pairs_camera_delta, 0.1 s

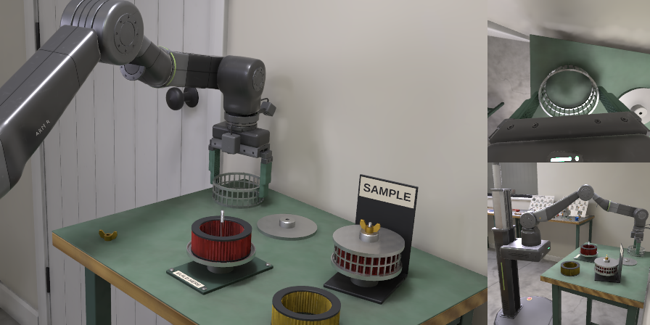R -10 45 1588, -4 95 31, 83 21 -52, 110. Base. Camera 577, 4 -95 -32

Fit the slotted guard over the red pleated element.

position x=+0 y=+0 z=+0 rotation rx=+0.0 ry=+0.1 rz=-0.2 grip=-8 | base forward=+0 left=+0 turn_left=+0.0
